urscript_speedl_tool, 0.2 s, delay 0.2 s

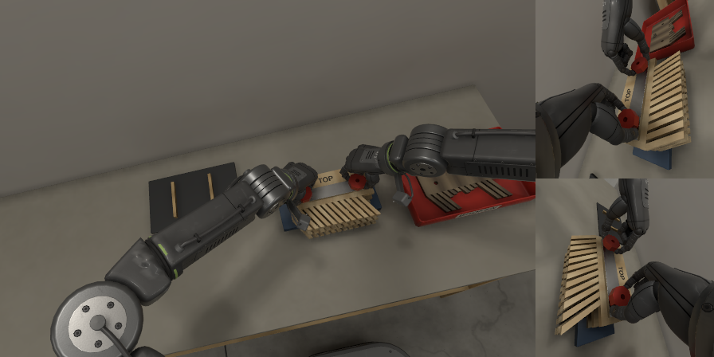R 117 696 318, 2 100 0, -89 1 46, 18, tips 16 18 104, 13 60 105, 6 37 54, -8 35 48, -18 34 44. L 0 696 292, -1 100 -1, -61 -2 -79, 18, tips 13 -18 104, 13 -61 105, 5 -37 55, -8 -34 50, -17 -33 45. Base. Camera 814, -10 90 43, 99 11 0

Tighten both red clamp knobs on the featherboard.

speedl(in_tool([-0.001, 0.004, 0.002, -0.02, -0.01, 1.82]), a=5) # right
rq_move(245) # right
set_thumb([0.000, 0.000, 0.000]) # right
set_index([0.000, 0.000, 0.000]) # right
set_middle([0.000, 0.001, 0.005]) # right
set_ring([0.000, 0.000, 0.000]) # right
set_little([0.000, 0.000, 0.000]) # right
speedl(in_tool([-0.002, 0.002, 0.004, -0.03, 0.00, 1.85]), a=5) # left
rq_move(242) # left
set_thumb([-0.005, -0.013, -0.004]) # left
set_index([0.000, 0.013, -0.005]) # left
set_middle([0.000, 0.000, 0.000]) # left
set_ring([-0.005, -0.004, -0.002]) # left
set_little([-0.001, -0.005, -0.005]) # left
set_base([0.000, 0.000, 0.00])
